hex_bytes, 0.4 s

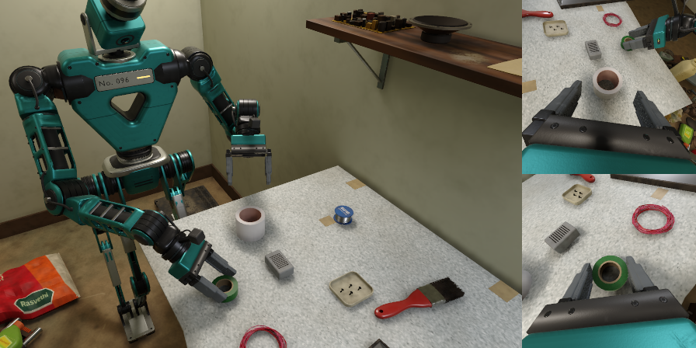R -75 664 553, 75 64 -18, -23 0 -97, 60. L -26 564 824, 4 66 -75, -100 0 -5, 94. Camera 694, 1 55 83, 100 -1 0

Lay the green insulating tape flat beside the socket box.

7DF80382080080080012D800801800800800800007
